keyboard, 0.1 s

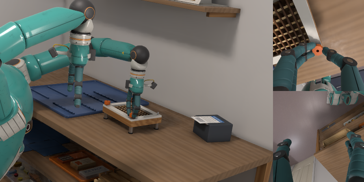R -133 367 1246, 0 100 0, -20 0 98, 126, tips 0 -75 146, 12 74 147, -12 74 147. L 48 554 1696, 0 100 0, 26 0 -97, 14, tips 0 16 144, 12 -14 145, -12 -15 145. Base. Camera 637, 3 26 96, 99 -11 0

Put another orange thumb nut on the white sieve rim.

L> e12 x14
